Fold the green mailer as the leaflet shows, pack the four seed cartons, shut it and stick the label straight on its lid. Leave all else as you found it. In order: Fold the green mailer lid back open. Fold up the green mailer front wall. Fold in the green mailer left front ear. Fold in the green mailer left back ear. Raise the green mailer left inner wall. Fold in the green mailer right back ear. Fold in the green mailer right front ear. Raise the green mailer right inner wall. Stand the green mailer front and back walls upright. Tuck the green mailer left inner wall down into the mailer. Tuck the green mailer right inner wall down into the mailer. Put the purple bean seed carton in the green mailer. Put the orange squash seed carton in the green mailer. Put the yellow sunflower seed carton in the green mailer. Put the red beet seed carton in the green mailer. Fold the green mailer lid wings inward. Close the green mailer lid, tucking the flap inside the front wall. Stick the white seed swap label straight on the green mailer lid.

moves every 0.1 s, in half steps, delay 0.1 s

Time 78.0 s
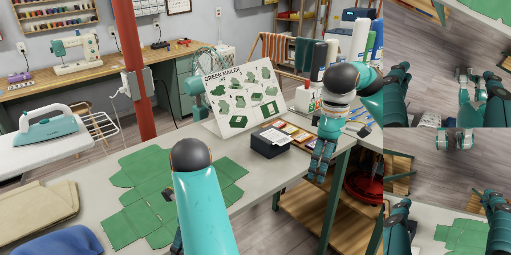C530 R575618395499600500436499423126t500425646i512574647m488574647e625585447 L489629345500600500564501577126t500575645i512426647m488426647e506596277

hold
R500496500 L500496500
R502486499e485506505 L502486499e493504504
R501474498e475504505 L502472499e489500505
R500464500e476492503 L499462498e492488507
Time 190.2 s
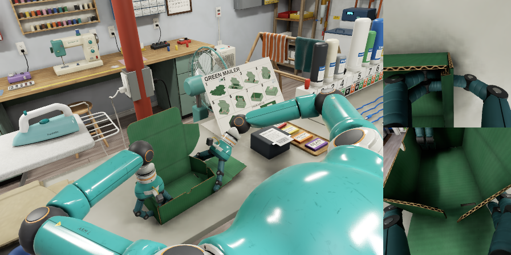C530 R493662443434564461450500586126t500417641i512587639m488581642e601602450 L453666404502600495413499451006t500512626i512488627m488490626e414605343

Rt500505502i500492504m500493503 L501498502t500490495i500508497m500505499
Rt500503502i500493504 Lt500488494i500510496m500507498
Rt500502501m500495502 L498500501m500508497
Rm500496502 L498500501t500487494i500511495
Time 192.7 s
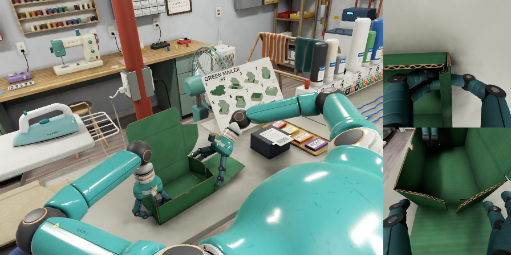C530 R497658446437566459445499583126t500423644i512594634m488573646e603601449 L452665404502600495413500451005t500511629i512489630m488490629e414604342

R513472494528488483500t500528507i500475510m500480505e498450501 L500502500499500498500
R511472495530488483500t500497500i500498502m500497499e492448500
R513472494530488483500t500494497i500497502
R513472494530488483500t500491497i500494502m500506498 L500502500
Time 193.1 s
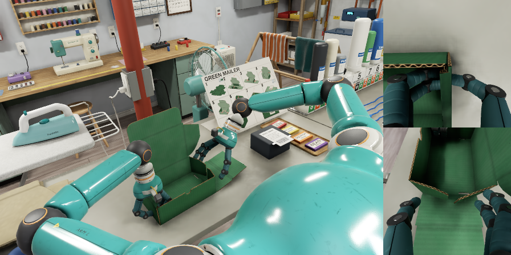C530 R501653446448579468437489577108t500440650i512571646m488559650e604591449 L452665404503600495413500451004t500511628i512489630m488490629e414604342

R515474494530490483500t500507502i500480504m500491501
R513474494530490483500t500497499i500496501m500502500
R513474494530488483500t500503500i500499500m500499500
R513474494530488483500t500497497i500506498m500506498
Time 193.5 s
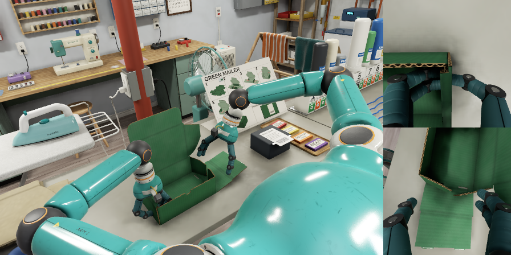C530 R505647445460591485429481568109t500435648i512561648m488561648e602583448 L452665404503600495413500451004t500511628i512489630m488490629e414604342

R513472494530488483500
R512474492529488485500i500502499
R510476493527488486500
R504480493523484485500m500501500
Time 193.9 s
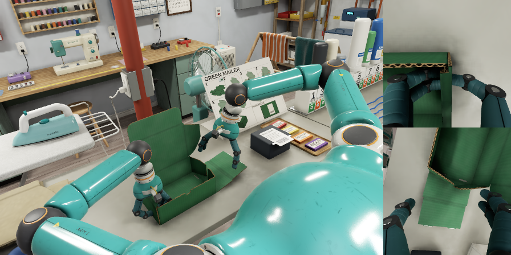C530 R508641444472596504421475556117t500432645i512567647m488566647e599578448 L452665404503600495413500451004t500511628i512489630m488490629e414604342

R489486491514476485500
R474494489505468488500e456490505
R467498489499466490500
R467498489499466490500
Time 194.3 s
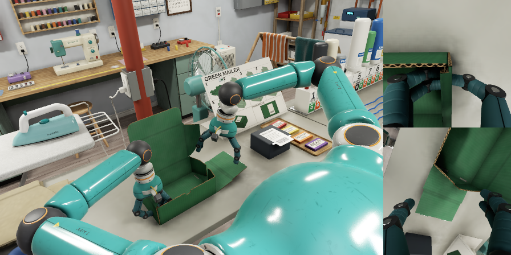C530 R506638442480597511410478538118t500432645i512567647m488567646e591575449 L452665404503600495413500451004t500511628i512489630m488490629e414604342

R467498489499464490500
R467496489499464490500
R469496488500466492500
R469498488500466492500
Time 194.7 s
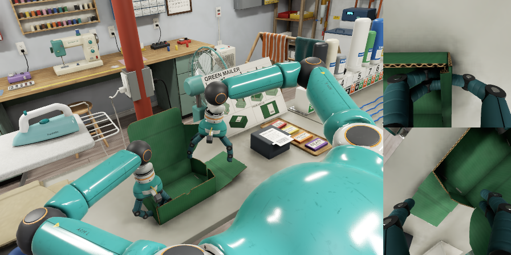C530 R499637440486599506402486513118t500432645i512567647m488567646e581575450 L452665404503600495413500451004t500511628i512489630m488490629e414604342

R467498489499466490500
R463498488497466490500
R453504489497466497500e448504494
R439510493497466505500e450508494
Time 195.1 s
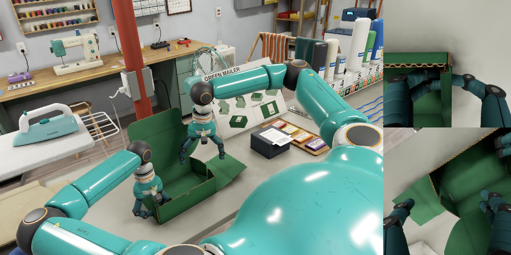C530 R492637437492600502401493487118t500432645i512567647m488567646e570576450 L452665404503600495413500451004t500511628i512489630m488490629e414604342

R431512493498464507500
R429512492498464507500
R429512492496464507500
R431514491496468507500
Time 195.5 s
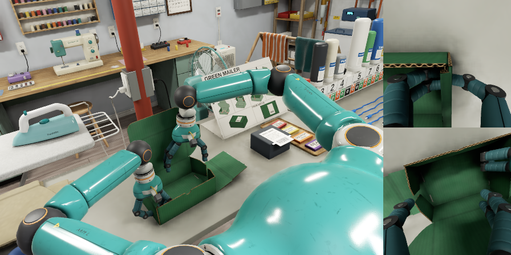C530 R478639435489599497408489462118t500432645i512567647m488567646e558579448 L452665404503600495413500451004t500511628i512489630m488490629e414605342

R436514488497476505500
R440514482499486504500
R448514480e452506479
R454514480501498502500e454506478
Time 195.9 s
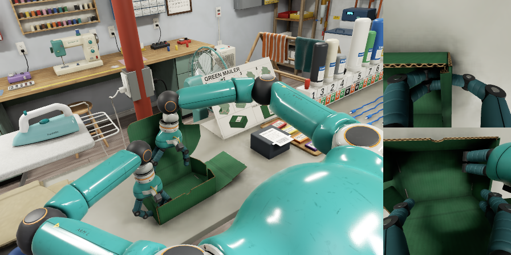C530 R463642432487599493417485446118t500432645i512567647m488567646e546584444 L452665404503600495413500451004t500511628i512489630m488490629e414605342

R473508487e471502486
R490504495
R500500500
hold
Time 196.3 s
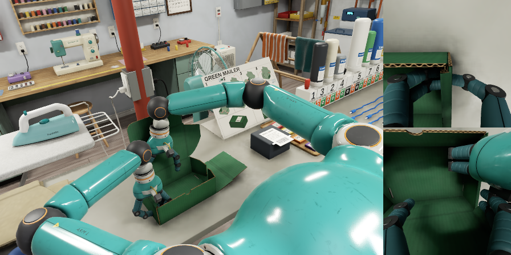C530 R457644429486599493418484445118t500432645i512567647m488567647e540584441 L452665404503600495413500451004t500511628i512489630m488490629e414604342

Lt500490494i500511493m500508496
R501506502 Lt500492496i500509494m500506497
R501514502 Lt500494497i500507495m500504498
R500518500 Lt500496498i500506496m500503499
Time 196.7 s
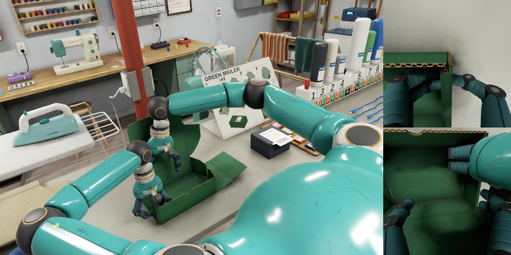C530 R457645429486599493418484445118t500432645i512567647m488567647e540585441 L452665404503600495413500451004t500511629i512489630m488490629e414604342

R500516500 Lt500497499i500505496m500502499
R500516500
R500516500 Lt500498500i500505497m500501500
hold
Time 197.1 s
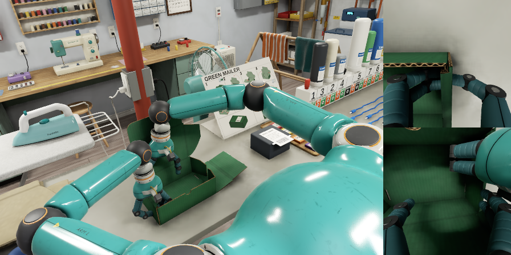C530 R457648429486599493418484445118t500432645i512567647m488567647e540587441 L452666404503600495413500451005t500512629i512489629m488490629e414604342

R502506499 Li500504498
hold
R500504500 Lt500498500m500501500
R500506500
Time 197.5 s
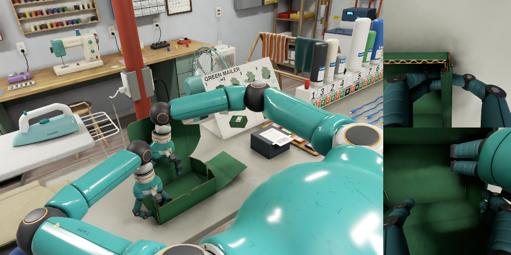C530 R457649429485599492418483445119t500432645i512567646m488567646e541587442 L452665404503600495413500451005t500512629i512489629m488490630e414604342

R502510501
R505514503
R506518505
R507522504i500497501m500498501
R507524504i500496502
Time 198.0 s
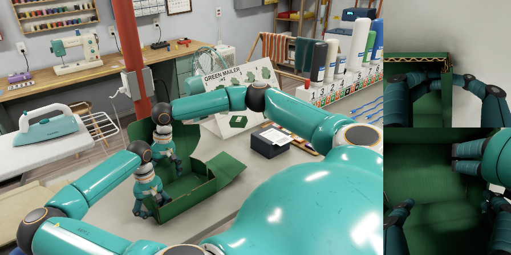C530 R458650429484598492418482445121t500432645i512570645m488569646e542588442 L452665404503600495413500451006t500512629i512489629m488490630e414604342

R507526504i500494503m500495502
R507530504i500492503m500493502
R507532504i500490504m500491503
R507530504i500487504m500489503
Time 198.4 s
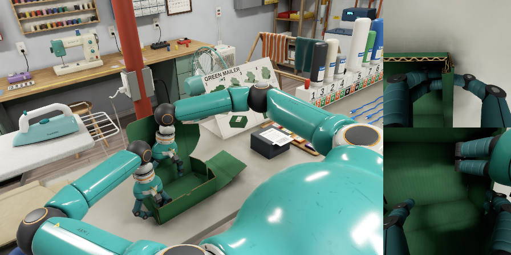C530 R459651430482598491419480445125t500432645i512574644m488574645e544589444 L452666404503600495413500451006t500512629i512489629m488490630e414604342

Ri500485505m500487504
Ri500483505m500485504
Ri500482505m500484504
Ri500481506m500482505
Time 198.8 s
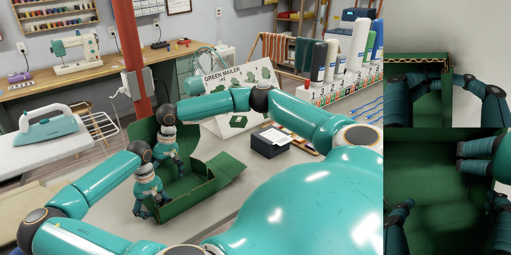C530 R459651430480598490419478445126t500432645i512575644m488574644e545590444 L452666404503600495413500451006t500512629i512489629m488490630e414605342

R505528503i500480505m500482505
R505530503i500479505m500481505
R507532502i500478505m500480505
Ri500478506m500480505
